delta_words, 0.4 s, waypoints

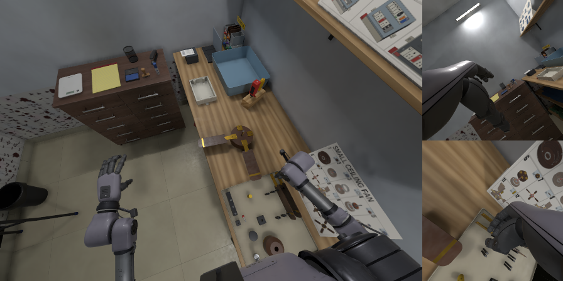R 366 781 135, -43 86 -27, 84 49 22, 13, tips 15 33 124, 22 61 125, 5 61 125, -11 40 66, -27 38 60. L -355 587 128, -10 71 70, 10 71 -70, 96, tips 15 12 123, 26 -105 124, 5 -106 125, -16 -106 122, -40 -102 103. Base. Head -18 66. Camera 915, 0 91 41, 100 0 0

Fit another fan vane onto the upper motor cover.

R right 32 down 9 near 71 tipaway 2 ccw 4 tipright 24 close 1t500501500i500499500r500500500l500499499 L right 0t500500500i500500500m500500500 B500500500 E501500
